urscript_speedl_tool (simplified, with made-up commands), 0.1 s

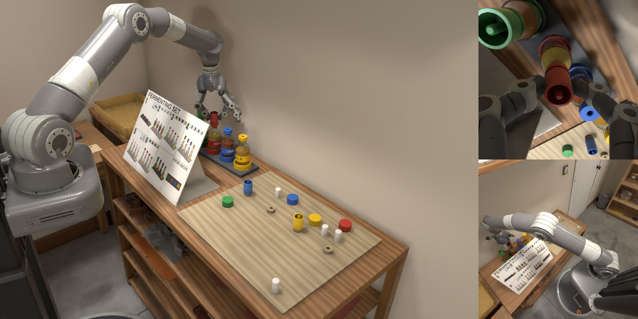R -97 615 1401, 4 100 1, 100 -4 1, 24, tips 0 -25 175, 30 99 175, 0 22 177, -30 95 176. Base. Camera 796, 0 50 86, 100 -1 0

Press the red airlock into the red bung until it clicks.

speedl(in_tool([-0.002, -0.002, 0.023, 0.00, 0.00, 0.00]), a=5)
rq_move(240)
set_thumb([0.000, 0.000, 0.000])
set_index([0.000, 0.000, 0.000])
set_middle([0.000, 0.000, 0.000])
set_ring([0.000, 0.000, 0.000])
set_base([0.000, 0.000, 0.00])
